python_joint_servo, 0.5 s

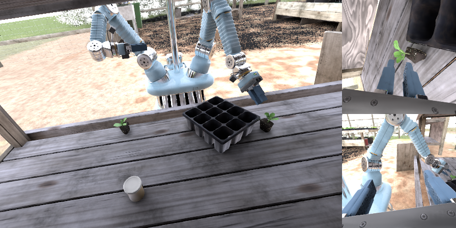R joints -66 -8 -87 120 47 98 47, 324 -191 743, -15 99 -8, 98 16 15, 94. L joints -37 36 -50 120 15 -21 92, 624 291 517, 77 24 -59, -54 -24 -81, 20. Torso joints 170. Camera 1190 -121 931, -81 2 -59, 11 99 -12
right.servo_j([-1.155, -0.134, -1.516, 2.101, 0.822, 1.706, 0.818])
right.gripper.move(0.094)
left.servo_j([-0.645, 0.632, -0.865, 2.095, 0.257, -0.373, 1.614])
left.gripper.move(0.020)
torso.move(0.170)

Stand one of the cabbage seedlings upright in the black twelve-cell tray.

right.servo_j([-1.159, -0.135, -1.519, 2.102, 0.822, 1.706, 0.818])
left.servo_j([-0.637, 0.642, -0.859, 2.092, 0.248, -0.378, 1.626])
